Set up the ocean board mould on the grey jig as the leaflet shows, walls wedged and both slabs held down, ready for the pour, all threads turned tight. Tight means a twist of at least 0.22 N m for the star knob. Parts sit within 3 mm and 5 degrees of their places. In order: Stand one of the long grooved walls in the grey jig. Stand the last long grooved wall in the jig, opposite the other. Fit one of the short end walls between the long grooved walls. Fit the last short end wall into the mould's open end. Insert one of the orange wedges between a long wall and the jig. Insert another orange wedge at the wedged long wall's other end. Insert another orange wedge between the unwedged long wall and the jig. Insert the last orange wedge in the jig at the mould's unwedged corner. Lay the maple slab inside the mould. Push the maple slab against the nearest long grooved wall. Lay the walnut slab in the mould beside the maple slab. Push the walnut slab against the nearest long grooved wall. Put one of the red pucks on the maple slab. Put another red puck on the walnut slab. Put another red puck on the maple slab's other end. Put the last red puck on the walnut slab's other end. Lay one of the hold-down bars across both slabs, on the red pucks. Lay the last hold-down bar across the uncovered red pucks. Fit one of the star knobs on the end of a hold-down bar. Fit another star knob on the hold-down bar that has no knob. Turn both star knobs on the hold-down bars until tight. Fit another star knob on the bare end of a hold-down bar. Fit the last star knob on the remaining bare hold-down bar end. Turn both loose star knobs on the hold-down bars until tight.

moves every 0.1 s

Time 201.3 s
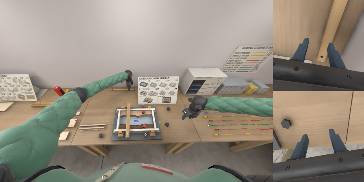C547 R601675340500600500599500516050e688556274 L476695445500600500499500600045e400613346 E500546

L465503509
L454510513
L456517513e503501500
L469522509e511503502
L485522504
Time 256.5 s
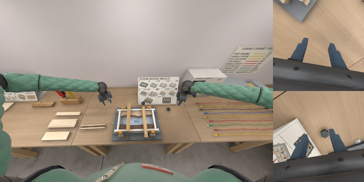C547 R599677381499600500484500401050e678572296 L427681383500600500417500445050e337562320 E500546

L466507542500464501500e505510504
L465507544500464501500e507511506
L466507542501464500500e509509509
L467507542501464500500e511510511
L466507543501463500500e514512514
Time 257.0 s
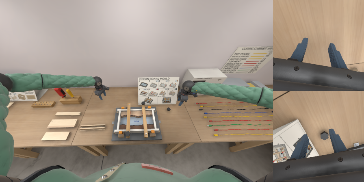C547 R600677381500600500486500401050e679572294 L410686405500600499469499405050e339566320 E500546

L467507542501464500500e516513515
L467509542501463501500e519515517
L467509542500464501500e523517520
L467510542500464500500e524518519
L467510543501463500500e527520521
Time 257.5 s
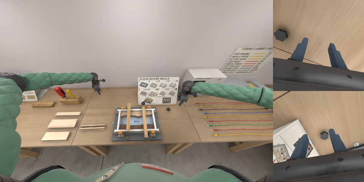C547 R600677381500600500486500401050e679572294 L393691426500600499529499404050e345572326 E500546

L467509542501464501500e531521523
L470508537501468501500e532521523
L475506532501473500500e532521521
L485503518501483500500e525516517
L495500505e516509509
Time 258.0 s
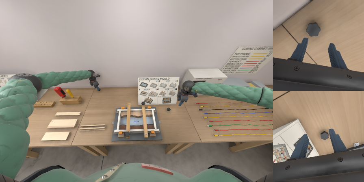C547 R600677381500600500486500401050e679571293 L379695444501600500574499433050e355579333 E500546

hold
hold
hold
hold
hold
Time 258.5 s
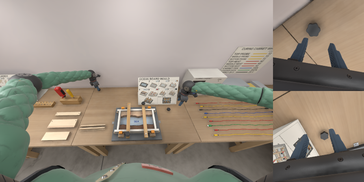C547 R600677381500600500486500401050e679571294 L379695444500600500574500432050e355578334 E500546

L500499500
hold
hold
hold
L499499501500489500500
L499500503500478500500
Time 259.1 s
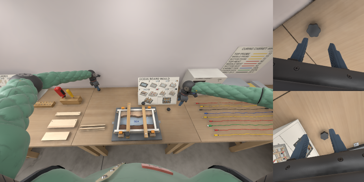C547 R600677381500600500486500401050e679571294 L379695445500600500577500437050e356579334 E500546

L500501504500472500500
L499502505501469500500e519510513
L499504507501468500500
L500506507500468500500
L501512507500471500500
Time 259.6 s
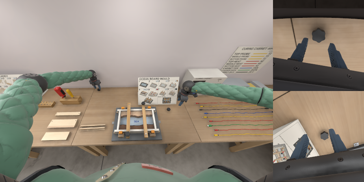C547 R600677381500600500486500401050e679571294 L379698448500600500599500487050e360581337 E500546

L499516507500477500500
L500520504500487500500
L499520500500495500460
L499513497500500500460e523517509
L499503498501500500460
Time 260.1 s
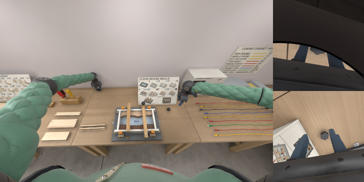C547 R600677381500600500486500401050e679571293 L379708450500600499600500509033e367589339 E500546

L499497499501500500467
hold
hold
hold
hold
hold
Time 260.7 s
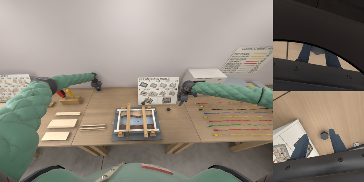C547 R600677381500600500486500401050e679571294 L379708450500600500600500509032e367588340 E500546

hold
L499497498
hold
hold
hold
L503487496500499500500
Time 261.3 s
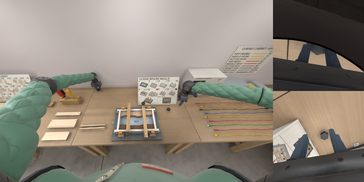C547 R600677381500600500486500401050e679571294 L379707450500600500600500509032e367588339 E500546

L510477491500497500500
L523472481500491500500
L538476470500486500500e489480498
L548478463500482500500e491479499
L553480461499481500500e495483499
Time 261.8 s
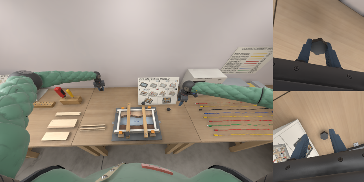C547 R600677381500600500486500401050e679571294 L394696440500600501596500527032e357575335 E500546

L555481460499480499500e498487501
L554481462499480499500e502489504
L554482462499481499500e505490506
L556482460499480500500
L553482461500480500500
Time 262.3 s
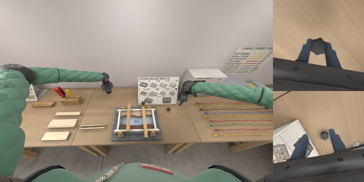C547 R600676381500600500486500401050e679571294 L426686418499600500578500562032e353566335 E500546

L555483460500480500500e511496509
L555484460500480499500e515497512
L555484460499480499500e517498513
L555484460499480499500e519500514
L554486460499480500500e524502517
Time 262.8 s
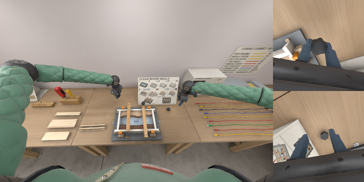C547 R600677381500600500486500401050e679572294 L452679400500600500554500584032e358563339 E500546

L555489460500480500500e527506518
L554494461500480500500e528508518
L547503465500482500500e529514517
L538509470500485500500e528516515
L520507483500492500500
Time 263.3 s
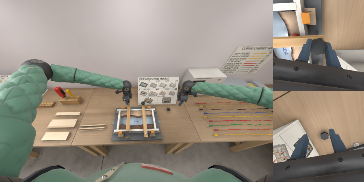C547 R600677381499600500486500401050e678572294 L479679381499600500522500597032e370566347 E500546

L507502493
hold
L498498499500500499500
L499499499
L500501499
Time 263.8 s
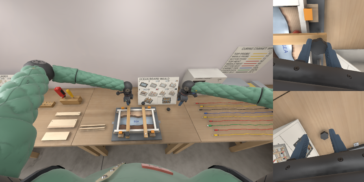C547 R600677381500600500486500401050e679572294 L480679381500600500521500598032e371567347 E500546

L501503499
L501505499
L500505499
L499505499
L498504498
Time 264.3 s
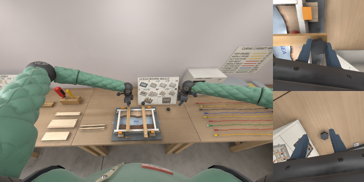C547 R600677381500600500486500401050e678572294 L480682381500600500522500598032e372569347 E500546

L498502498
R499498499
hold
hold
R493508498
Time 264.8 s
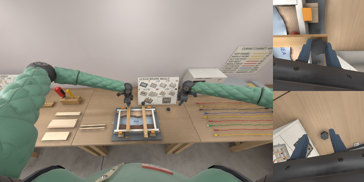C547 R600677381500600500486500401050e678572294 L480683381500600500522500598032e372570347 E500546

R486520497
R479531496
R475535497
R478531497
R484523497
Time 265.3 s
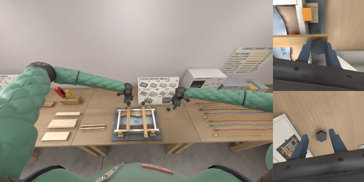C547 R590692380500600499486499401050e673580301 L480683381500600500522500598032e372570347 E500546

R490512497
hold
hold
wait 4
R499497499
hold
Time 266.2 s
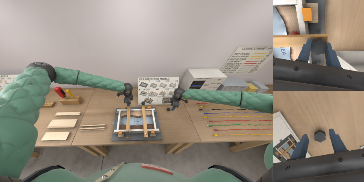C547 R588695379500600500486500401050e671582303 L480683381500600500522500598032e372570347 E500546

hold
hold
R496499500501488500500e493500511
R493500501501477500500
R491500502500470500500
